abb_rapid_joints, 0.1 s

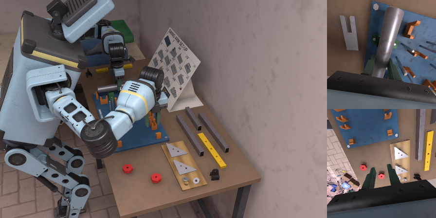R joints 120 76 -77 121 -82 103 -47, 404 -378 185, 0 0 -100, 100 3 0, 33. L joints 107 33 -85 127 82 -94 94, 368 101 67, 0 0 -100, 1 -100 0, 33. Torso joints 396. Base. Camera 92 -1390 1036, 27 76 -60, 95 -32 2
T_ROB_R: MoveAbsJ [120.4,76.4,-77.0,120.6,-81.6,103.0,-46.5], vmax, fine, tool0;
T_ROB_R: g_MoveTo 32.8;
T_ROB_L: MoveAbsJ [107.0,33.0,-85.3,126.9,82.5,-94.5,93.5], vmax, fine, tool0;
T_ROB_L: g_MoveTo 33.2;
Set_torso [396.1];
Set_base [0.0,0.0,0.0];

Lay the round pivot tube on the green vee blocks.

T_ROB_R: MoveAbsJ [120.4,76.5,-77.0,120.6,-81.6,103.0,-46.5], vmax, fine, tool0;
T_ROB_L: MoveAbsJ [106.6,33.0,-85.5,126.8,81.9,-94.2,93.4], vmax, fine, tool0;
T_ROB_L: g_MoveTo 0.1;
Set_base [-0.2,-0.1,0.0];
